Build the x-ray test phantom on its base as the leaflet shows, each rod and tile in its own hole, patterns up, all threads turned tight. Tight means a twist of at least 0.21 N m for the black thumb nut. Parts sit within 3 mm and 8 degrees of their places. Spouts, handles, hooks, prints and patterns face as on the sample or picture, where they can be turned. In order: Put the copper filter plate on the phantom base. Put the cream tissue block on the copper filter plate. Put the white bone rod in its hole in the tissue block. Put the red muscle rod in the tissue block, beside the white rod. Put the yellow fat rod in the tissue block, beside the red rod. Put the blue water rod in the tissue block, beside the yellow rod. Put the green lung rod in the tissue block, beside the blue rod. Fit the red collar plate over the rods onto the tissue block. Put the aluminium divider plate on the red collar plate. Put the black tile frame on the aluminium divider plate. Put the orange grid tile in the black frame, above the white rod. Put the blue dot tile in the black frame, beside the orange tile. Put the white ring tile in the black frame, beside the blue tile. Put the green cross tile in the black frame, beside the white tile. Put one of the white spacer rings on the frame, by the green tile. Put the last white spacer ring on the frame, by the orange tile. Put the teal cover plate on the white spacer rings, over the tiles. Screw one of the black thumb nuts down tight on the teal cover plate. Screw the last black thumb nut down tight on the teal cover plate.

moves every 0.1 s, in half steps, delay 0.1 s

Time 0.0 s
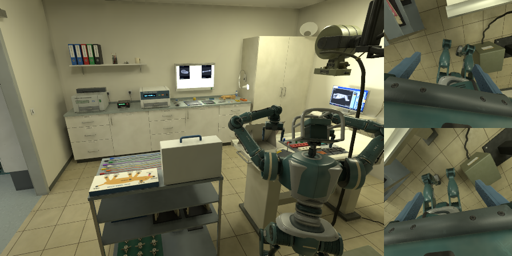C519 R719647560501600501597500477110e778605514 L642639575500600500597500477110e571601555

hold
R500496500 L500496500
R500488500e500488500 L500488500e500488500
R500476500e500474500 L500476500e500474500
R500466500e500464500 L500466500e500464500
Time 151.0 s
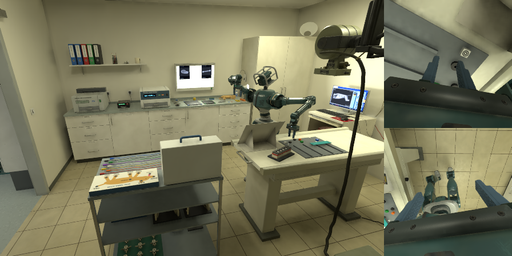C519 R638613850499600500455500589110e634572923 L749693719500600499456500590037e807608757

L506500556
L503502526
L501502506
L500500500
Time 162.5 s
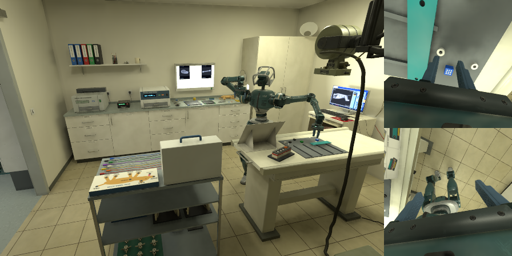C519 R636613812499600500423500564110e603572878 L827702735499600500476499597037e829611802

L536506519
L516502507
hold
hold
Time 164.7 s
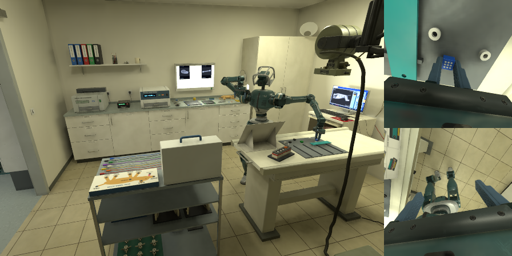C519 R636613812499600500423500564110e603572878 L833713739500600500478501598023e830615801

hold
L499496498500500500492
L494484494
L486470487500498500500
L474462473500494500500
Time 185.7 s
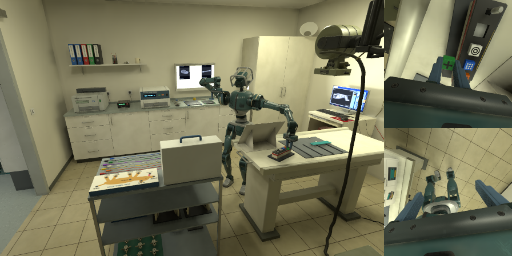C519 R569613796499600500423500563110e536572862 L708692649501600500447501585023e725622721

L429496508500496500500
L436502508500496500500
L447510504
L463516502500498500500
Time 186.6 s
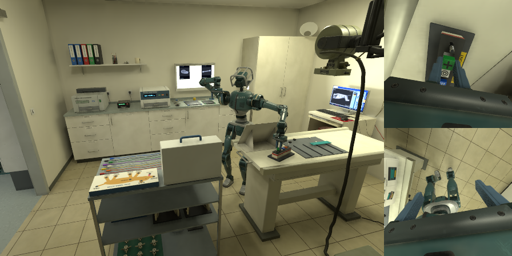C519 R569613796499600500423500563110e536572862 L691694651501600500444501583023e720623719

hold
L500502500
L500506500501500502500
L500510500
L500510500
L500510500
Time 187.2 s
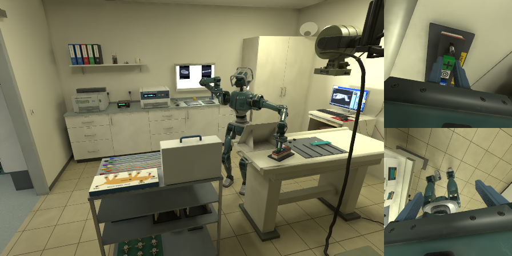C519 R569613796499600500423500563110e536572862 L691695651500600500444500583023e720624719

L500510500
L500510500
L498510501
L497510499
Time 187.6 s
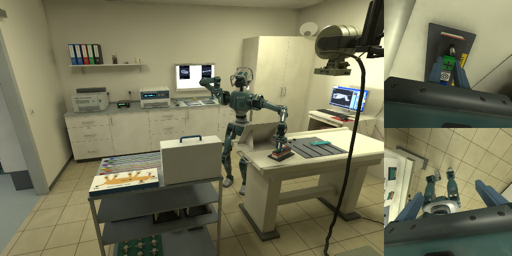C519 R569613796499600500423500563110e536572862 L691698651500600500444500583023e719625718

L500510500
L500508500
hold
L500500500
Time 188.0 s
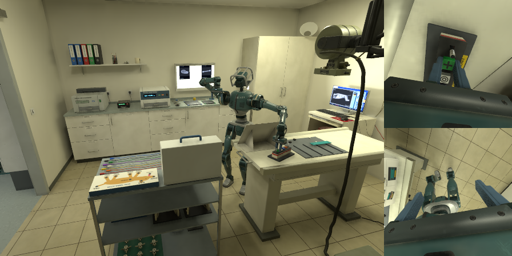C519 R569613796499600500423500563110e536572862 L691699651500600500444500583023e719625718

hold
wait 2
L500500500500500500510
hold
hold
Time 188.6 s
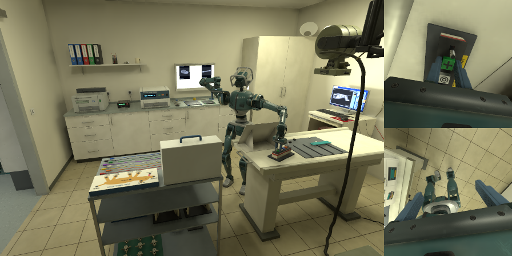C519 R569613796499600500423500563110e536572862 L691699651500600500444500583033e719625718

hold
L500496500
L503478501
L508458507
L530442522
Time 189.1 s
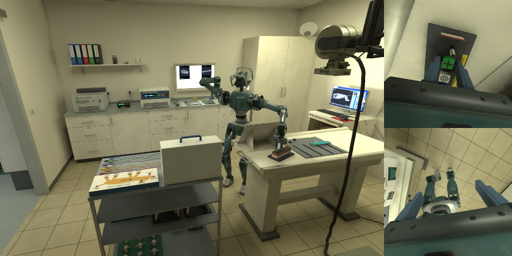C519 R569613796499600500423500563110e536572862 L691696651500600500444500583033e721624719

L555438538
L576458551
L591484561
L596496566
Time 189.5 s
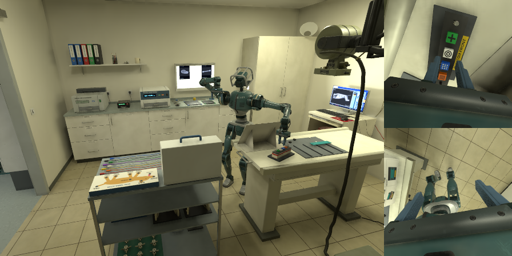C519 R569613796499600500423500563110e536572862 L705686660500600500444500583033e738621731

L596500566
L596500566e562502578
Re502502499 L596500566e555508579
L594502567e547508581
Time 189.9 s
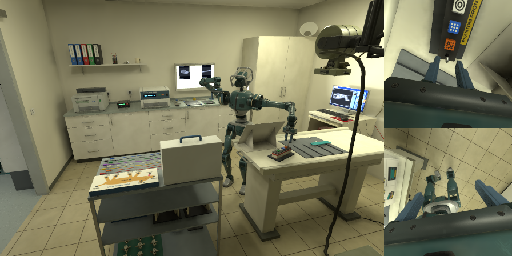C519 R569613796499600500423500563110e536572862 L726686675500600500444500583033e752622748

L592506568501498502500
L593508569
L593508569
L593508569e522506577
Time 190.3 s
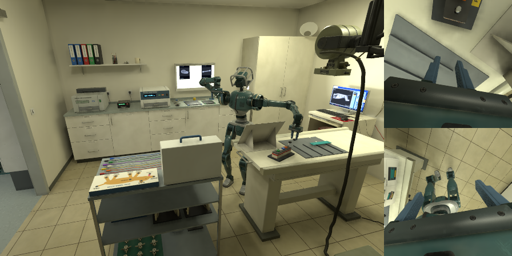C519 R569613796499600500423500563110e536572862 L747687690499600500443500582033e760621766

L592510570
L590514571
L588516572502498499500
L588518572e504504562
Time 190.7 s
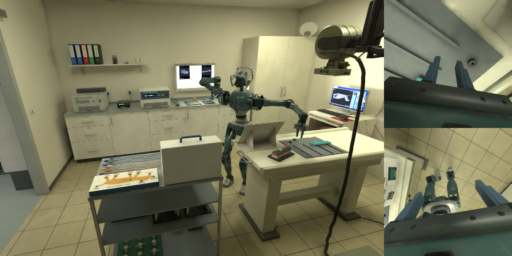C519 R569613796499600500423500563110e536572862 L767690706499600500443500582033e763622782

L589518574e502510554
L586520573e500508553
L585522574500498500500e497510545
L586522576
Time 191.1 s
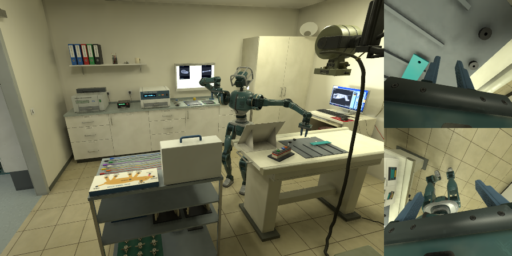C519 R569613796499600500423500563110e536572862 L786694722499600500443499582033e763624794

L586522576
L586524576502498499500
L586522573
L583520571
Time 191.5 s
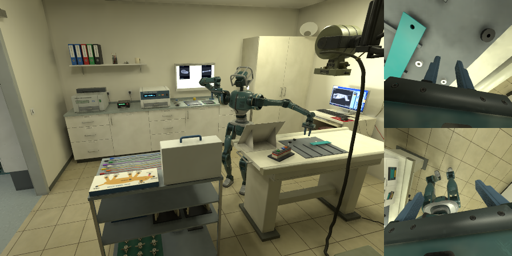C519 R569613796499600500423500563110e536571862 L805699739499600501441499581033e762627798

L575518566499498498500
L559514552
L540510535
L519506514
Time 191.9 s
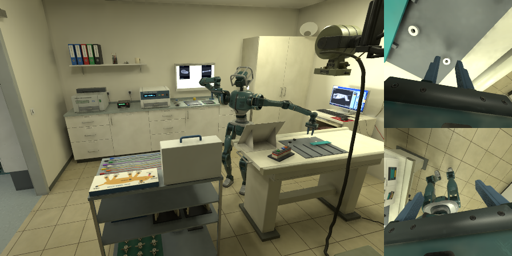C519 R569613796499600500423500563110e536571862 L820703752499600500440500580033e762630796

L506502503
hold
hold
L500524500
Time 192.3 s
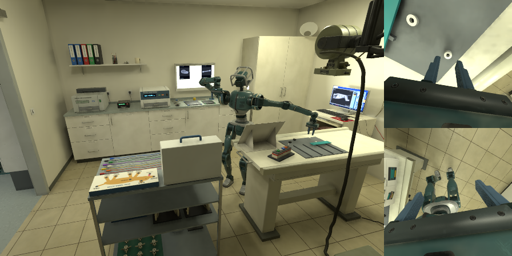C519 R569613796499600500423500563110e536571862 L822703753500600500441500580033e762631796

L500548500
L501552497
L501542497500500500479
L500524500
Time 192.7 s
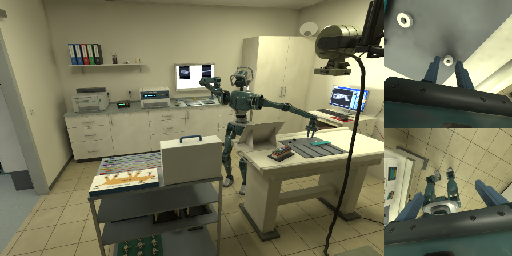C519 R569613796499600500423500563110e536571862 L822713753499600500440500580031e761637792

hold
hold
L500500500
hold
L497498499500500500493
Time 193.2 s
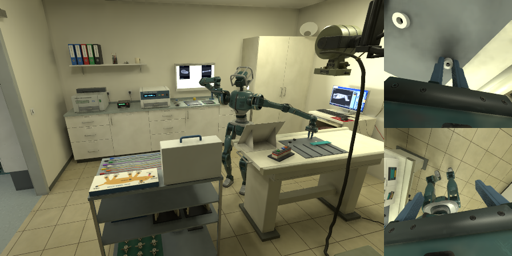C519 R569613796499600500423500563110e536571862 L822714753500600500440500580018e761637792

L489482492500500500504
L479466482
L461460467
L443462451498502501500
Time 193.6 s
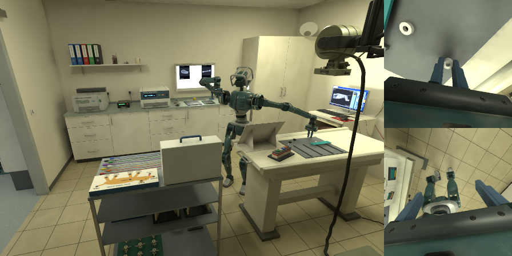C519 R569613796499600500423500563110e536571862 L817708749500600500440500580018e762633796

L430466440
L423468431
L417468425500502500500
L414468424
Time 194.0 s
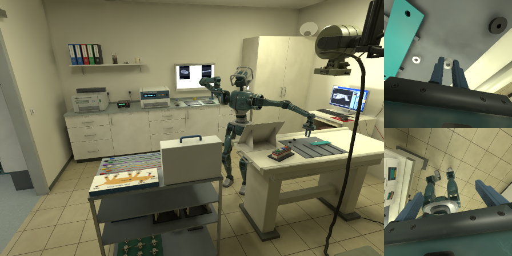C519 R569613796499600500423500563110e536571862 L800701734500600500442500581018e762628797

L412466423
L412466423
L411468421500502500500
L411468421
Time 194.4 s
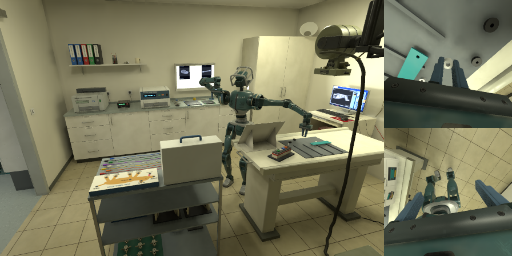C519 R569613796499600500423500563110e536571862 L781693717501600500442500582018e763624790

L410470424
L408474425499502503500
L407476423
L405480424e487500423
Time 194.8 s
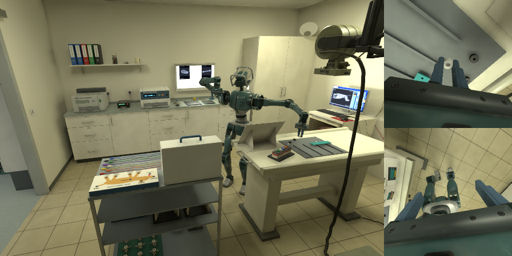C519 R569613796499600500423500563110e536571862 L761687700500600500443500582018e762622775

L405484427e481504421
L405486427e475504418
L405488427
L403492428
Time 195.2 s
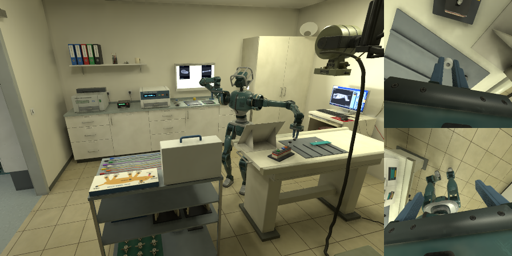C519 R569613796499600499423500563110e536572862 L739684684499600500443500582018e757622757

L401496429499502498500
L399498430
L399498430
L400500432
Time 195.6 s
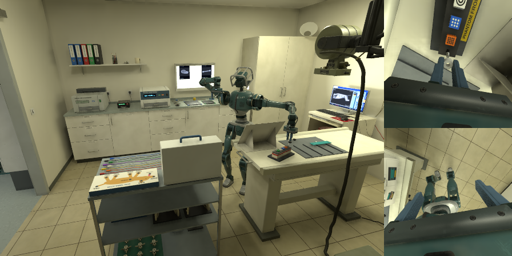C519 R569613796499600500423500563110e536572862 L717683669500600500444500583018e745621738

L400500432
L403500433
L413500443
L427502451e428496453
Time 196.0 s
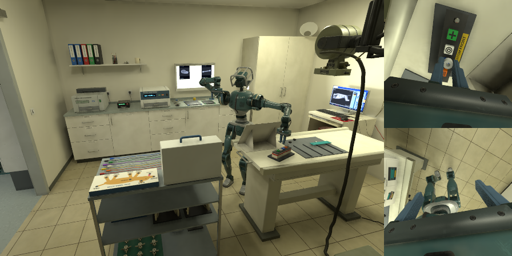C519 R569613796499600500423500563110e536572862 L696683654500600500444500583018e727621723

L440504458e431498463
L446506461e434500468
L456516470
L467520477
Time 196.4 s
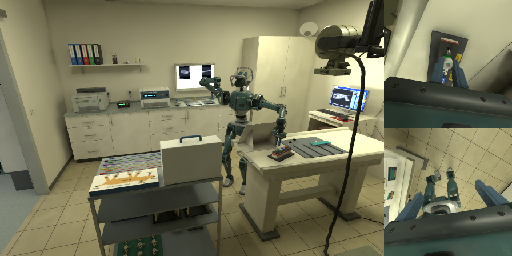C519 R569613796499600500423500563110e536572862 L684685646500600500444500583018e712621715

L484514488
hold
hold
hold
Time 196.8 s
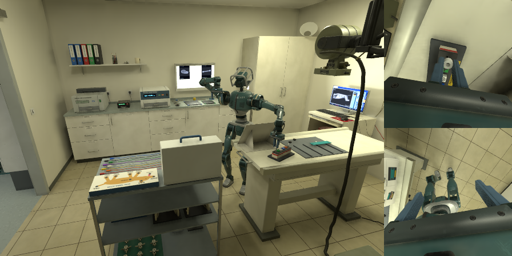C519 R569613796499600500423500563110e536572862 L682687645500600500444500583018e709622714

L500500500
hold
L501502502
L505504504
L507506505
L507506505
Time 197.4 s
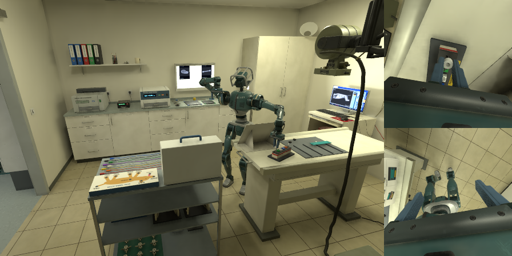C519 R569613796499600500423500563110e536572862 L682687645500600500444500583018e711622715

L507506505
L507506505
L506506503
L504508503
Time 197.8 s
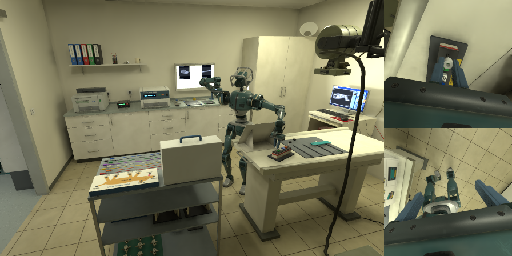C519 R569613796499600500423500563110e536572862 L684689646500600500444500583018e712623715

L501510502
L500510500
L500510500
L500512500
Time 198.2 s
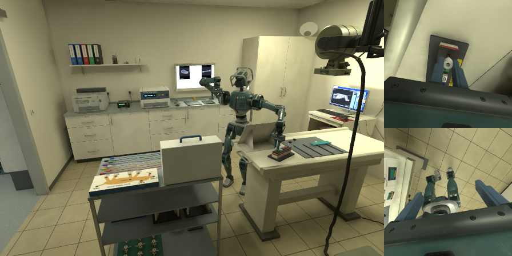C519 R569613796499600500423500563110e536572862 L684691646500600500444500583018e712623715

L500512500
L500510500
L500510500
L500510500
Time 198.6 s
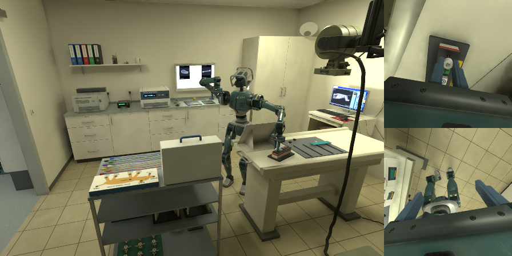C519 R569613796499600500423500563110e536572862 L684693646500600500444500583018e712624715

L500510500
L500510500
L500510500
L500500500
